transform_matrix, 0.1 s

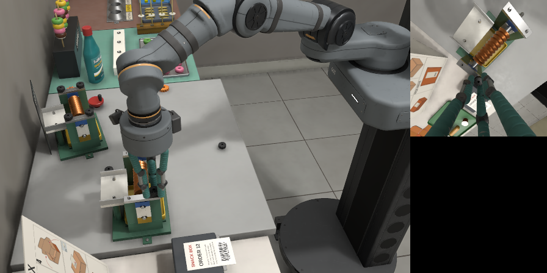R 662 223 145, 0 1 -100, -8 -100 -1, 22. Base. Camera 649 866 821, -12 -76 -64, -99 16 0
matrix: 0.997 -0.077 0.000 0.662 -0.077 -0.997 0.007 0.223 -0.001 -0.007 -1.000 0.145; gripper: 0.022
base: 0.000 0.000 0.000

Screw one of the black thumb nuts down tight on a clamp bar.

matrix: 0.997 -0.079 0.002 0.662 -0.079 -0.997 0.004 0.222 0.001 -0.004 -1.000 0.143; gripper: 0.019
